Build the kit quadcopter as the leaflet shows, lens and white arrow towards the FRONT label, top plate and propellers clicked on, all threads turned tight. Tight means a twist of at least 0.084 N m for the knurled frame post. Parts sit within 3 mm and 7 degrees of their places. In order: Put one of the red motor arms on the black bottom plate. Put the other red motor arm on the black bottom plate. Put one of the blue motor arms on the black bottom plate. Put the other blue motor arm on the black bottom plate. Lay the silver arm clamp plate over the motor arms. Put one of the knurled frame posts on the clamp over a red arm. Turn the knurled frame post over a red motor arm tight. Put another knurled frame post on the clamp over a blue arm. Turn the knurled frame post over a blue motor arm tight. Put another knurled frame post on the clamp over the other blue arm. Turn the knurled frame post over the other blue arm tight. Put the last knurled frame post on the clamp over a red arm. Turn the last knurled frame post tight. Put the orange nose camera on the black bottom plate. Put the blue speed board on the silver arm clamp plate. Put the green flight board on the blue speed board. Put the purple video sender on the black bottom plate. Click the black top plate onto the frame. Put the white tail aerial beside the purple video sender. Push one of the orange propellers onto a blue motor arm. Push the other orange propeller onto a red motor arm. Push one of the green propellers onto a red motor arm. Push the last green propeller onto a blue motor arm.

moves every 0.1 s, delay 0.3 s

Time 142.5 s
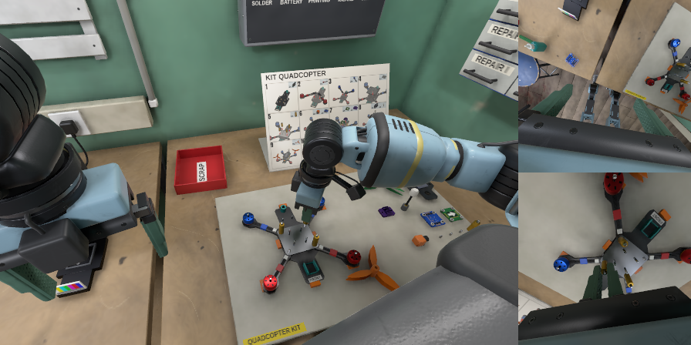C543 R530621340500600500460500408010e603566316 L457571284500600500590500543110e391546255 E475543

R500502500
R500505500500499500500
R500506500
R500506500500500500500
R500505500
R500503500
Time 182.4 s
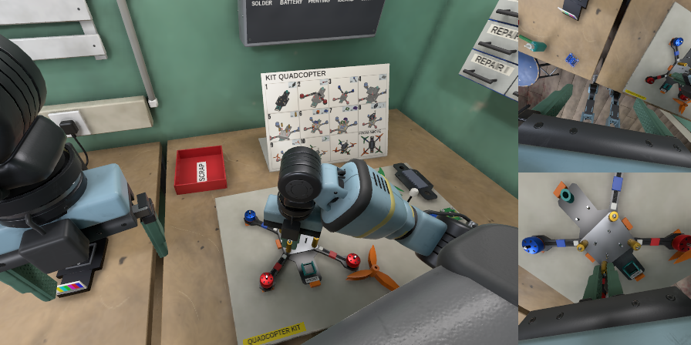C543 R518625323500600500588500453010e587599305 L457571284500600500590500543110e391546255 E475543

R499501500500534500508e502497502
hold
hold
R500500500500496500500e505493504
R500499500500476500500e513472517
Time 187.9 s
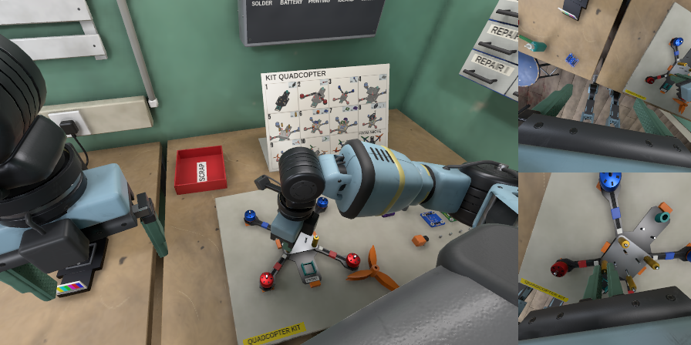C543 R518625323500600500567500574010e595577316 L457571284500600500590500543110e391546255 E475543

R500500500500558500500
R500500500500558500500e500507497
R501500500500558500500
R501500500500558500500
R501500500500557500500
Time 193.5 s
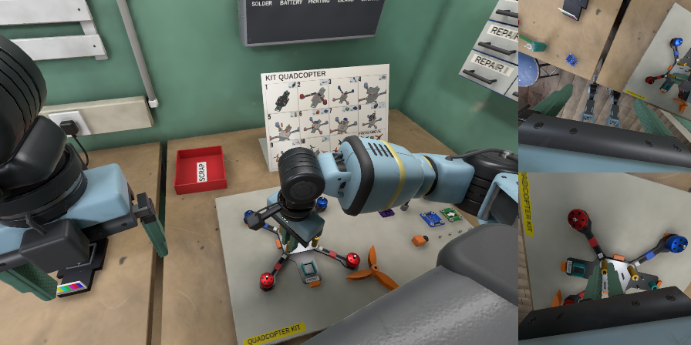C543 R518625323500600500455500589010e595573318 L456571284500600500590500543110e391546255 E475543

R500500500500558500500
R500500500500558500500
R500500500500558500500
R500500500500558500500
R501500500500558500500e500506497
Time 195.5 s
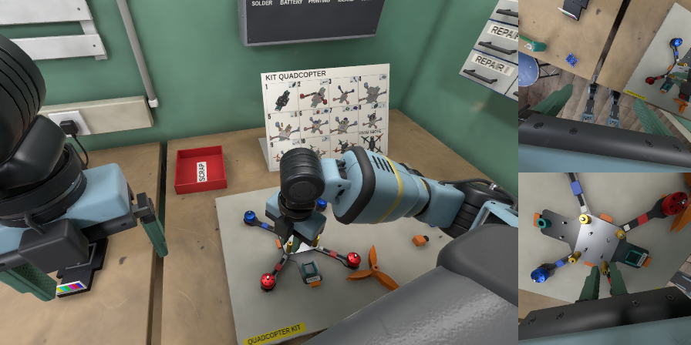C543 R518625323500600500587500451018e594583314 L457571284500600500590500543110e391546255 E475543

R500500500500442500500
R500501500500442500500
R500500500500442500500
R500500500500442500500e501489504
R500500500500441499500
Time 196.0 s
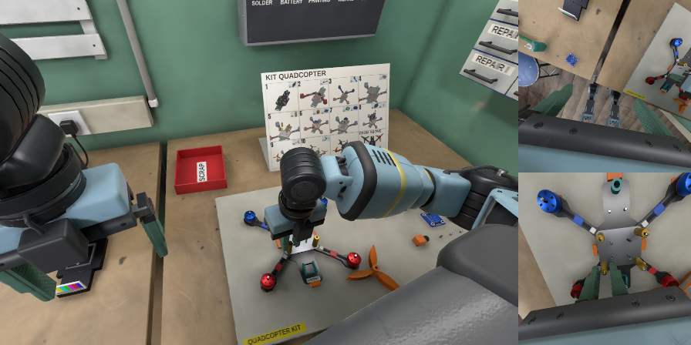C543 R518625323500600500584500554018e595577316 L457571283500600500590500543110e391546255 E475543

R500499500500441499500
R500500500500442500500
R500500500500442500500
R500500500500442500500
R500499500500442500500
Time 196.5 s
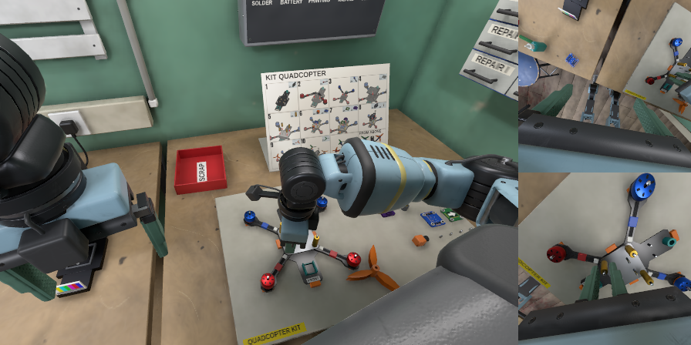C543 R518625323500600500492500600018e595573318 L457571283500600500590500543110e391546255 E475543

R500500500500442500500e501490503
R500500500500442500500
R500500500500442500500
R500500500500442500500
R500500500500442500500
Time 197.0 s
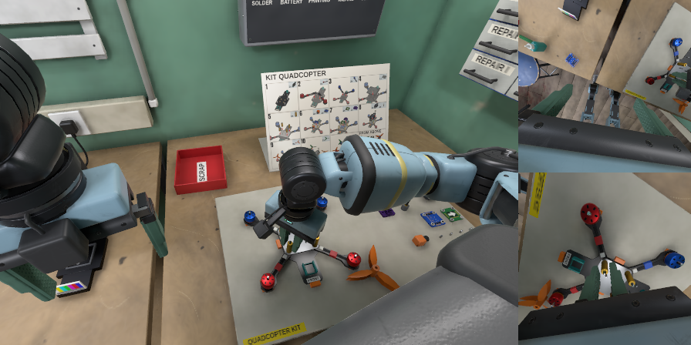C543 R518625323500600500408500540018e595569319 L457571284500600500590500543110e391546255 E475543

R500500500500442500500
R500500500500442500500e500492502
R500500500500442500500
R500499500500446500481
R500500500500466500500
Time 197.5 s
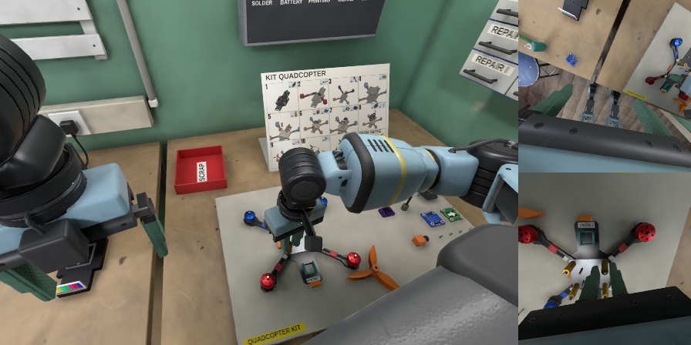C543 R518625323500600500422500438018e595566320 L457571284500600500590500543110e391546255 E475543

R500500500500487501500
hold
R500500500500500500500
hold
hold
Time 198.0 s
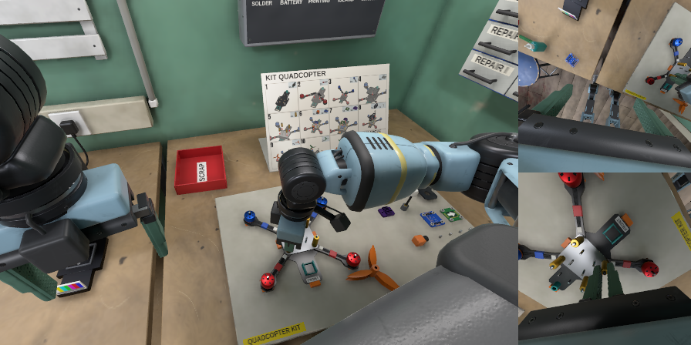C543 R518625323500600500474500404011e595565320 L457571284500600500590500543110e391546255 E475543

R500500500500524500500
R500500500500548500500
R500500500500558500500e500504499
R500500500500558500500
R500500500500558500500
R500500500500558500500
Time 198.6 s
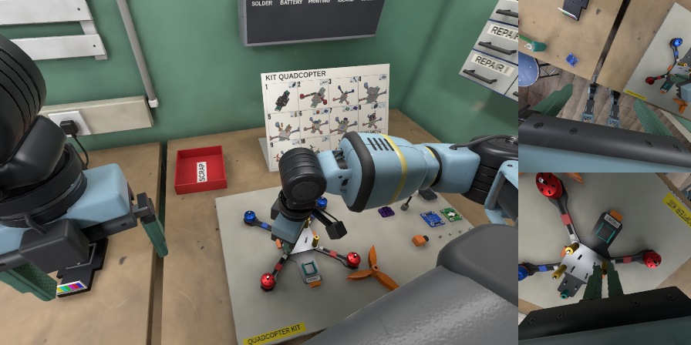C543 R518625323500600500434500425010e595566320 L457571284500600500590500543110e391546255 E475543

R500500500500558500500
R500500500500558500500e501504499
R500500500500558500500
R500500500500559500500
R500500500500559501500
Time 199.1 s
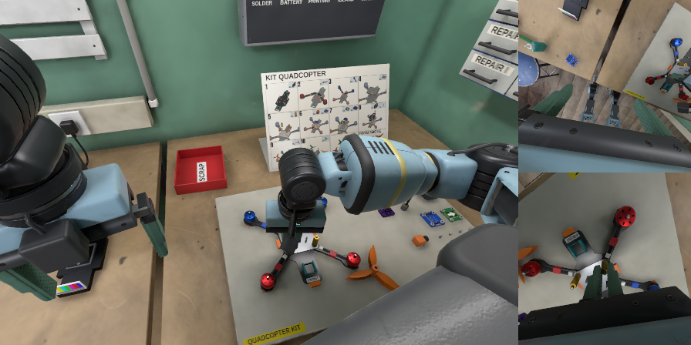C543 R518625323500600500403500523010e595569319 L457571284500600500590500543110e391546255 E475543

R500500500500558501500
R500500500500558500500e500505498
R500500500500558500500
R500500500500558500500
R501500500500558500500
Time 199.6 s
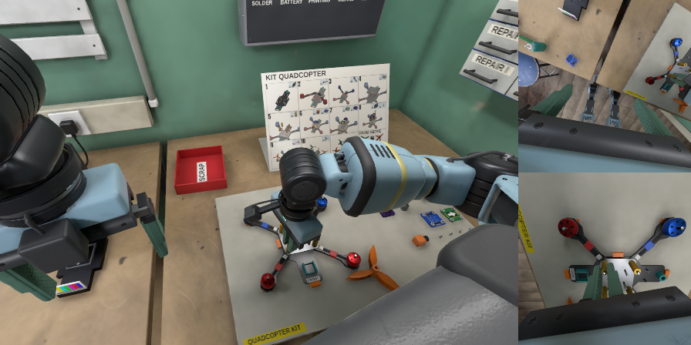C543 R518625323500600500474500597010e595573318 L457571284500600500590500543110e391546255 E475543

R501500500500558500500
R500500500500558500500e500506498
R500500500500558500500
R500500500500558500500
R500500500500559501500
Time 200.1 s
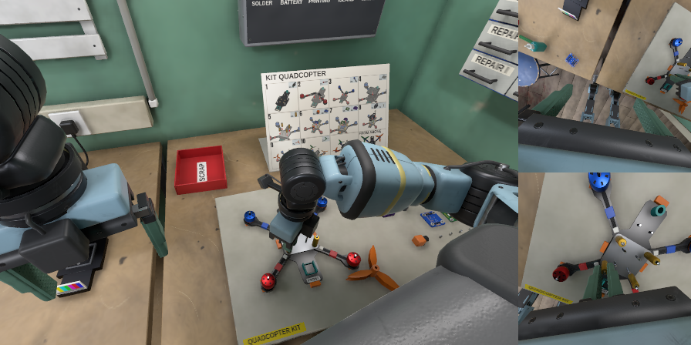C543 R518625323500600500573499568010e595577316 L457571284500600500590500543110e391546255 E475543

R500500500500559501500
R500500500500558500500e499507497
R500500500500558500500
R500500500500558500500
R501500500500554500510
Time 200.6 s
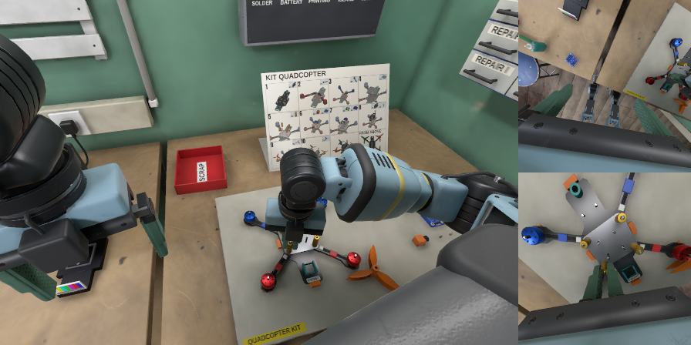C543 R518625323500600500594500467010e594582314 L457571284500600500590500543110e391546255 E475543

R501500500500534500508
R500500500500513500500
hold
R500500500500496500500
R500500500500475500500
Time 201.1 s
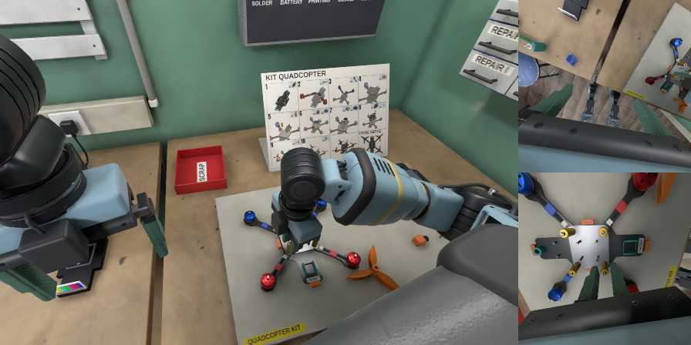C543 R519625323500600500538500408018e593586312 L457571284500600500590500543110e391546255 E475543

R500500500500454500500
R500500500500444500500e503487506
R500500500500442500500
R500500500500442500500
R500500500500442500500
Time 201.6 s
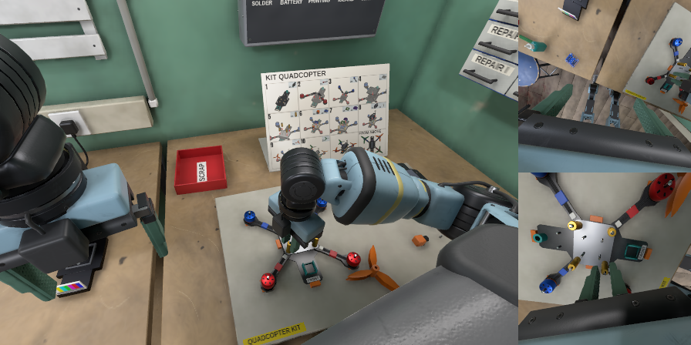C543 R519625323500600500575500433018e594583314 L457571284500600500590500543110e391546255 E475543

R500500500500442500500
R500500500500442500500e501489505
R500500500500442500500
R500500500500442500500
R500500500500441499500
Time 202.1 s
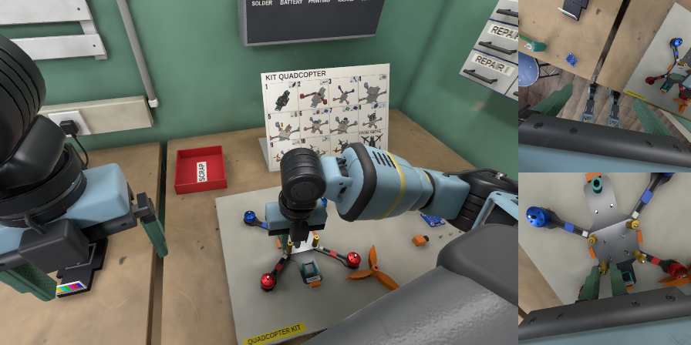C543 R518625323500600500594500534018e595578316 L457571284500600500590500543110e391546255 E475543

R500500500500441500500
R500500500500442500500
R500499500500442500500e500490503
R500500500500442500500
R500500500500442500500
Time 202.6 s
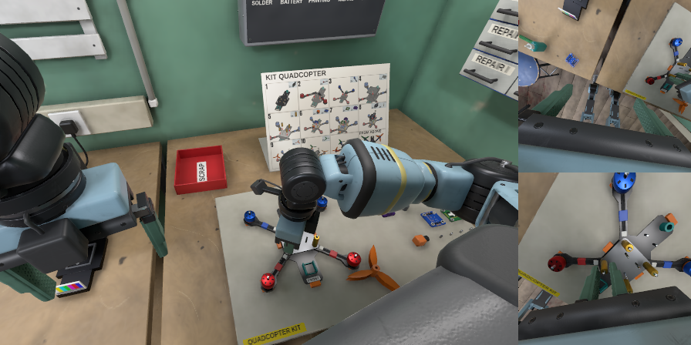C543 R519625323500600500513500599018e596574317 L457571283500600500590500543110e391546255 E475543

R500501500500442500500
R500499500501442500500
R500500500501442500500e500491503
R500500500500442500500
R500500500500442500500
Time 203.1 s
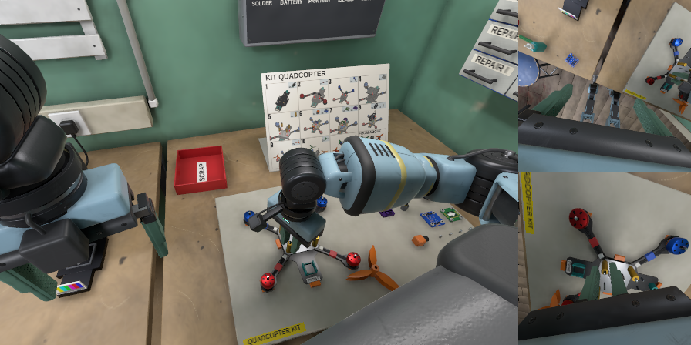C543 R518625323500600500419500559018e595570319 L457571284500600500590500543110e391546255 E475543

R500500500500442500500
R500500500500442500500
R500499500500442500500
R500500500500442500500e499492503
R500500500500446500481
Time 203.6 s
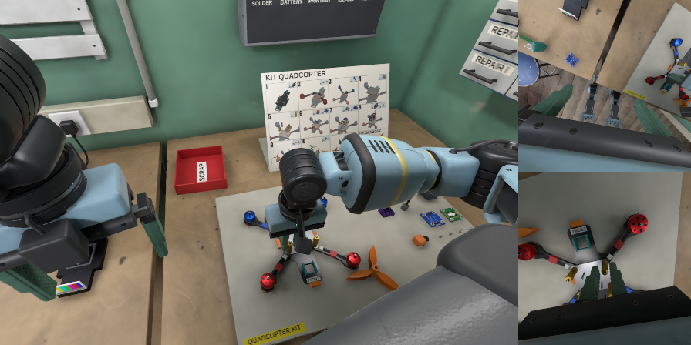C543 R518625323500600500410500456018e595567320 L457571284500600500590500543110e391546255 E475543

R500500500500466500500
R500500500500487500500
hold
hold
hold
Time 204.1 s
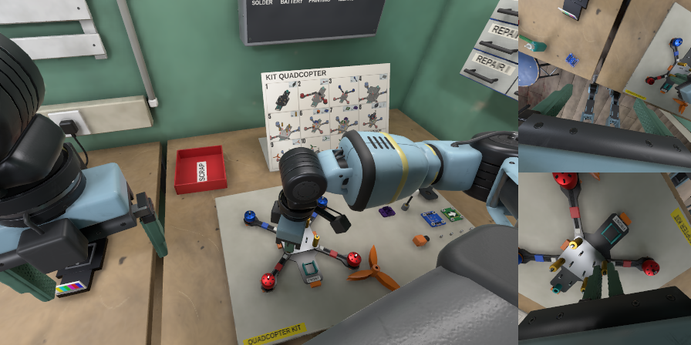C543 R519625323500600500473500404011e595564320 L457571283500600500590500543110e391546255 E475543

R500500500500524500500
R500500500500548500500
R500500500500557500500
R500500500500558500500e500504498
R500500501500558500500
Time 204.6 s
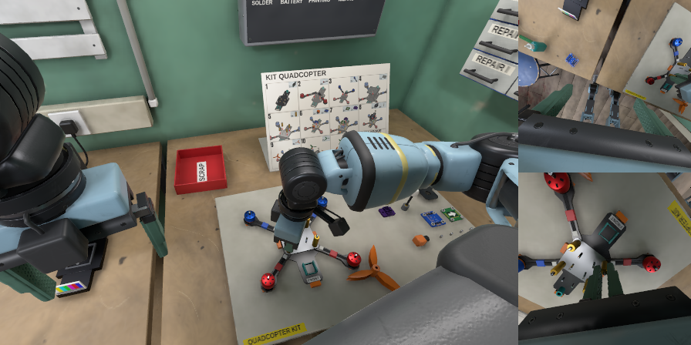C543 R519625323500600500442500418011e595565320 L457571283500600500590500543110e391546255 E475543

R500500501500558500500
R500500500500558500500
R500500500500558500500
R501500500500558500500e500504499
R501500500500558500500
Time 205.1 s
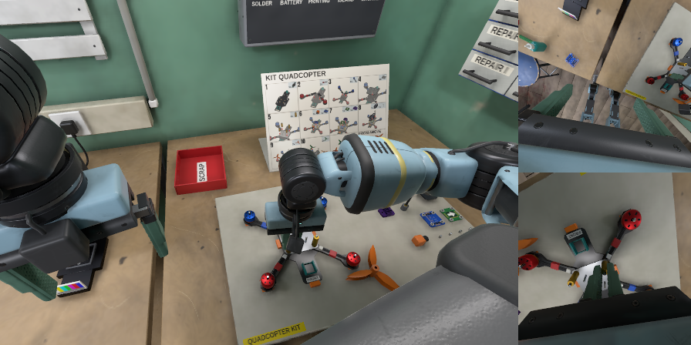C543 R518625323500600500401500512011e595569319 L457571284500600500590500543110e391546255 E475543

R501500500500558500500
R501500500500558500500
R500500501500558500500
R500500501500558500500e500505498
R501500500500558500500
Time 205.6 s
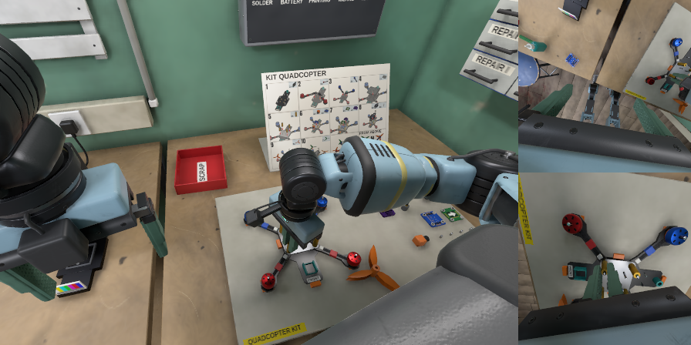C543 R518625323500600500463500593011e595572318 L457571283500600500590500543110e391546255 E475543

R501500500500558500500
R501500500500558500500
R500500500500558500500
R500500500500558500500e500506498
R501500500500554501500
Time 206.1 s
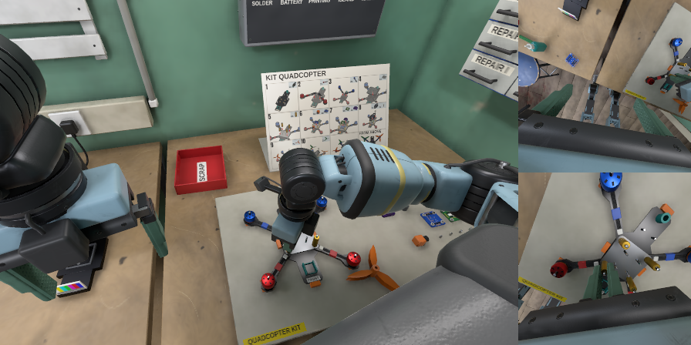C543 R518625323500600500565500576011e595576316 L457571284500600500590500543110e391546255 E475543

R501500500500535500500
hold
R500500501500502500500
hold
R500500501500500500510
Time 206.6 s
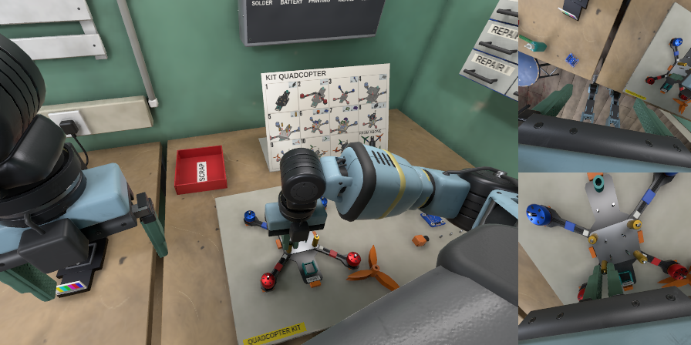C543 R518625323500600500599500513010e595579315 L457571284500600500590500543110e391546255 E475543

hold
R500500500
hold
R500498499
R501490500500499500500
R504482501500496500500
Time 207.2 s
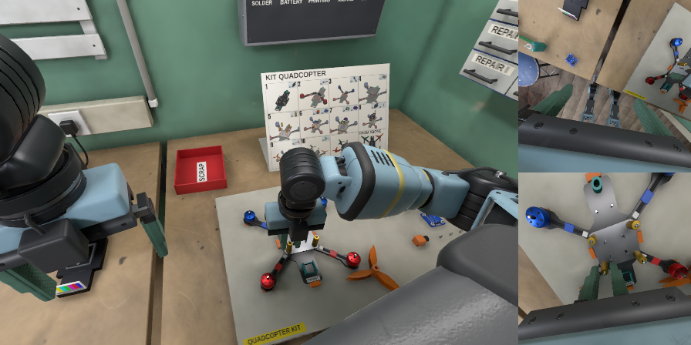C543 R518625323500600500599500513020e595579315 L457571284500600500590500543110e391546255 E475543

R518478502500486500500
R535478503500477500511
R547483504500472500500
R552490504500470500500
R553495504500470500500
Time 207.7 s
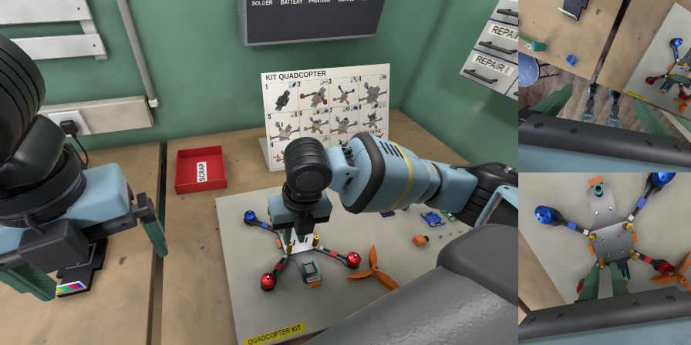C543 R524617323500600500596500527022e602573314 L457571284500600500590500543110e392546255 E475543

R552498505500470500500
R552499505500469500500
R553500505500469499500
R554500505500470499500
R553501505500470500500
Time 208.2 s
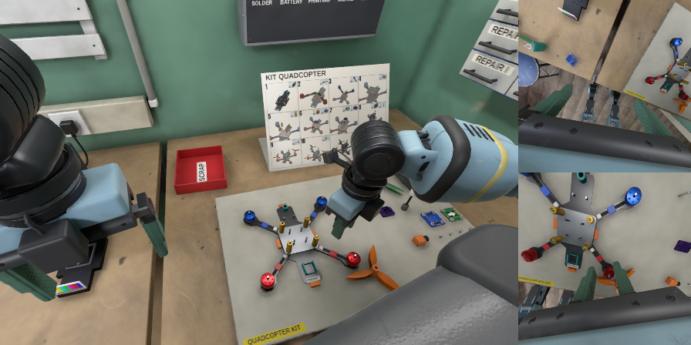C543 R551613326499600500568500573031e626557298 L457571284500600500590500543110e391546255 E475543

R553503504500470500500
R553506504500470499500
R550510505500470499500e509479475
R545514504500471500500
R531517503500478500500
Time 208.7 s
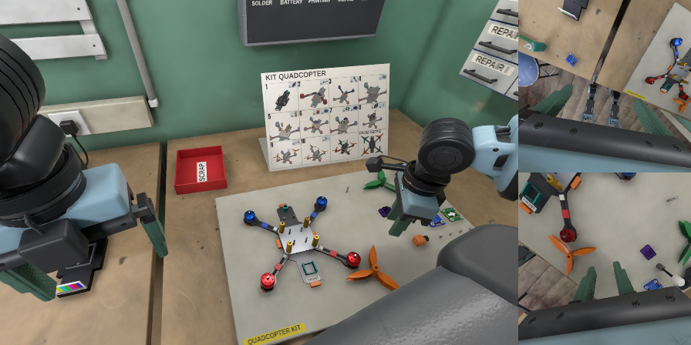C543 R580614328500600500518500598031e638538279 L457571284500600500590500543110e391546255 E475543

R517516501500485500500
R506510501500492500500
R502503501
hold
hold
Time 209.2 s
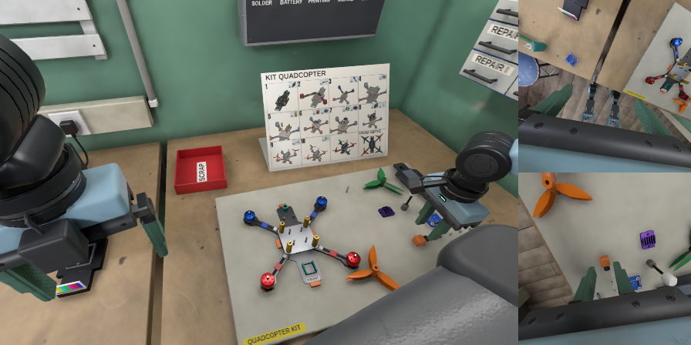C543 R597622329499600499478500598031e640534274 L457571283500600500590500543110e391546255 E475543

R500507499
R500514499
R500516500
R500513500
R500511500
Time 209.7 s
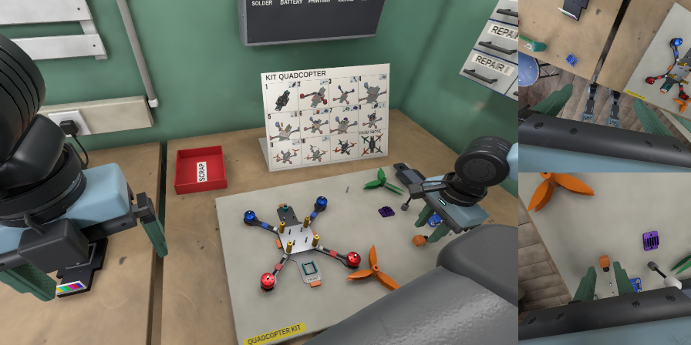C543 R597625329500600500478500597031e640535275 L457571284500600500590500543110e391546255 E475543

R500510500
hold
hold
hold
R500500500500501500468
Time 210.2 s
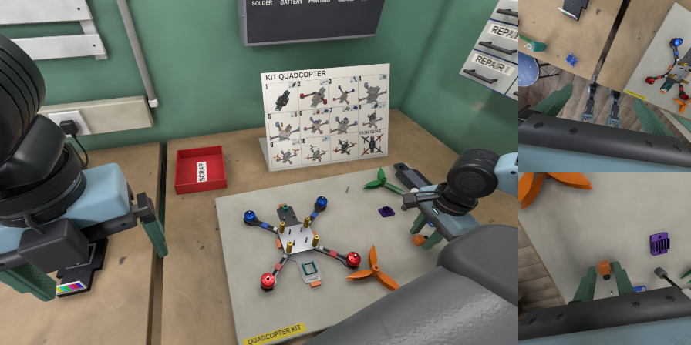C543 R597631329500600500478500597031e639537277 L457571284500600500590500543110e391546255 E475543

hold
R500500500500500500500
hold
hold
hold
R499490500500503500500
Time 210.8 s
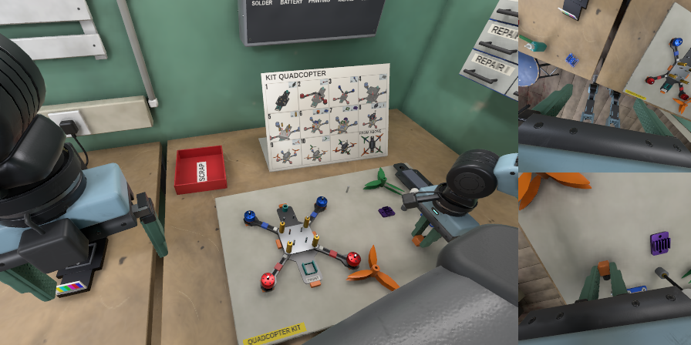C543 R597631329500600500478500598018e639537277 L457571284500600500590500543110e391546255 E475543

R495479499500509500500
R481473495500518500500
R465472491500526500500
R454478489500530500500
R449487488499532500500
R446493487499532500500
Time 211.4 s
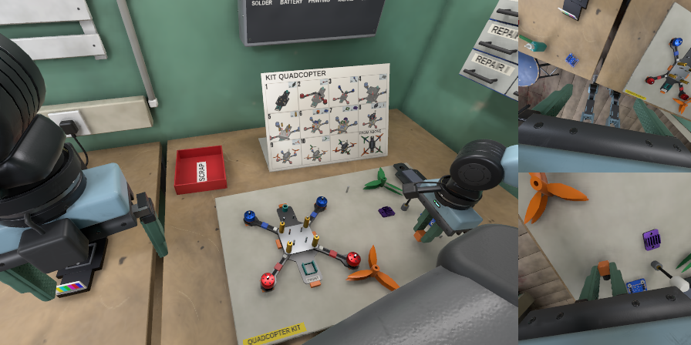C543 R592622328500600500497500600018e639536276 L457571284500600500590500543110e391546255 E475543

R445496487500532500500
R445499487500532501500
R446501487500532501500e471536537
R446503487500532500500
R446505487500532500500
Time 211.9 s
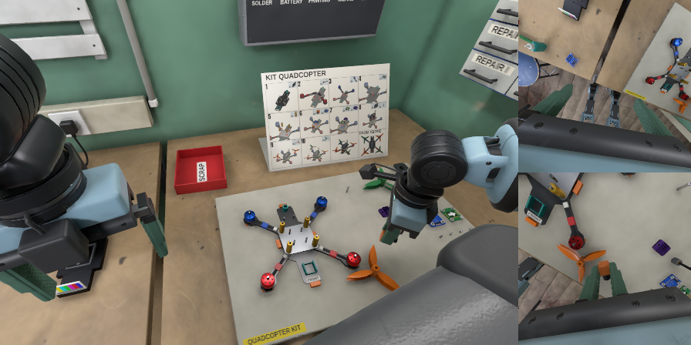C543 R564616321500600500553500585018e632552292 L457571284500600500590500543110e391546255 E475543

R448510487499532500500
R453515488500530501500
R469518491500522501500
R485518495500514500500
R495511499500507500500
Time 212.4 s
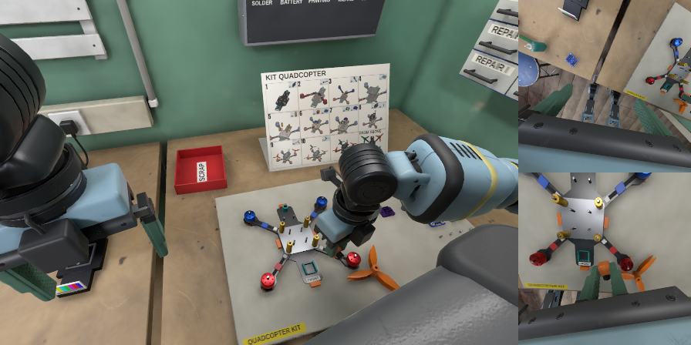C543 R536619315500600500591500541018e610572309 L457571284500600500590500543110e391546255 E475543

R499504500
hold
hold
R500501500
R500503500
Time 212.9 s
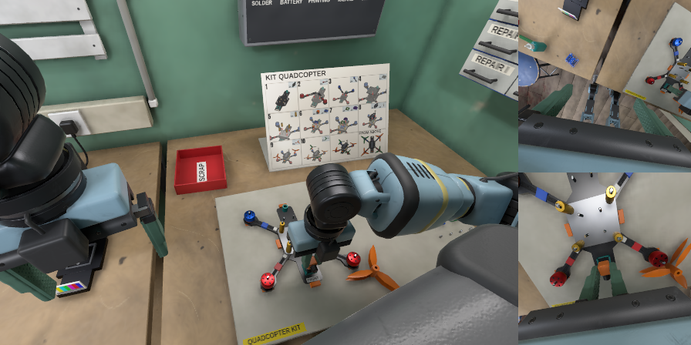C543 R529625313500600500597500524018e606576310 L457571284500600500590500543110e391546255 E475543

R500505500
R500506500
R500507500
R500508500
R500506500
hold
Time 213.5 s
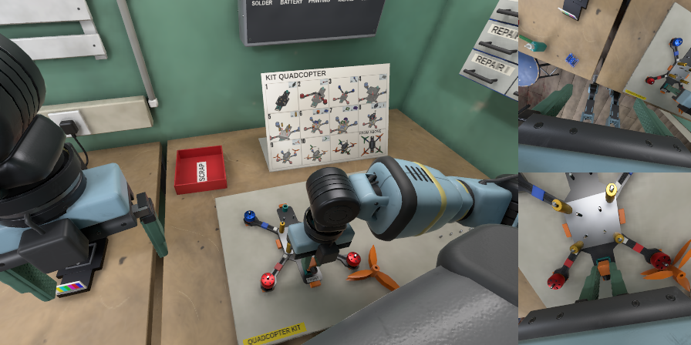C543 R529628313500600500597500524018e606577310 L457571284500600500590500543110e391546255 E475543

hold
hold
R500501500
R500503500500500500510
hold
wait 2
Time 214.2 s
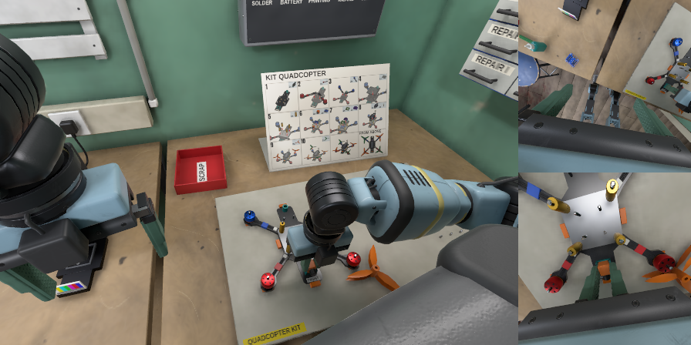C543 R529630313500600500597500524019e606578309 L457571284500600500590500543110e391546255 E475543

R500498500
R501489500500499500500
R503479501500496500500
R515470506500487500500
R529466512500480500527
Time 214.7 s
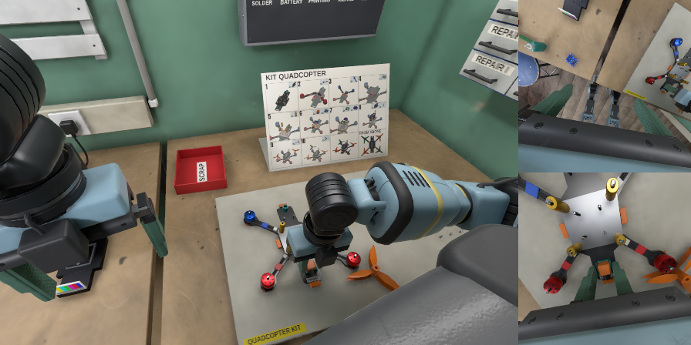C543 R529628313500600500597500525028e606577310 L457571284500600500590500543110e391546255 E475543

R541472516500476500500
R548482519500476499500
R552490520500476499500
R552494521499475500500
R553497521499475500500
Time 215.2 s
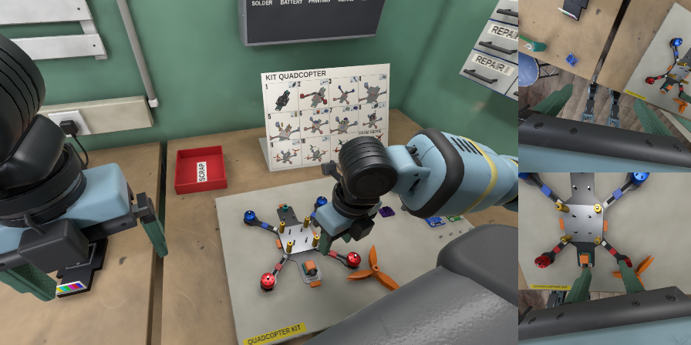C543 R546614319500600500583500556055e621562303 L457571284500600500590500543110e391546255 E475543

R553499521500475500500
R553500521501475500500
R553500521501475500500
R553499521500475500500
R553500521500475499500e507487483
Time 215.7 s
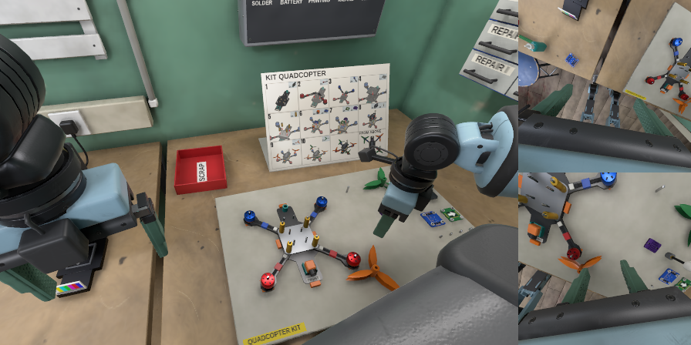C543 R574612330500600500549500587055e636545286 L457571284500600500590500543110e391546255 E475543

R553500521500475499500e505492487
R552502521500475500500e503493491
R549510519500475500500e502498495
R542519516501476500500
R526522511501481500500
